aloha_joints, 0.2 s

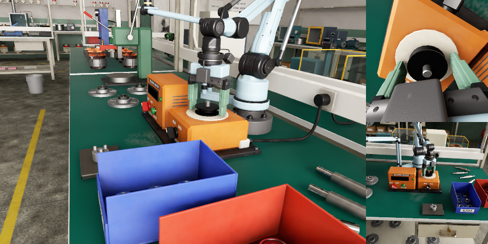R joints 13 -23 117 0 90 -13, 217 -52 911, 0 0 -100, 0 -100 0, 85. Camera 888 285 1137, -80 -50 -34, -54 84 3
[0.235, -0.406, 2.047, -0.001, 1.570, -0.234, 0.90]

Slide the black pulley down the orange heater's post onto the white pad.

[0.235, -0.406, 2.047, 0.000, 1.570, -0.234, 0.95]
